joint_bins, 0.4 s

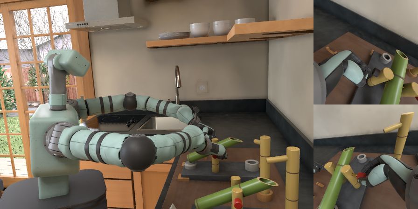R joints 73 77 -71 105 -133 37 -73, 601 -219 134, 29 75 -60, 86 -47 -17, 16, tips 13 24 104, 18 51 105, 3 53 105. L joints 98 26 -95 51 -68 31 -116, 677 -68 124, -7 -85 -53, -92 -15 36, 0, tips 18 -37 67, 15 -39 104, 5 -37 63. Torso joints 267. Base. Camera 103 -1139 538, 28 94 -18, 95 -29 -6

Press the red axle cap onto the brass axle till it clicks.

129 124 128 126 125 131 130 2 128 128 128 128 128 128 128 128 128 129 127 127 129 127 127 131 0 128 128 128 128 128 128 128 128 128 128 128 128 128
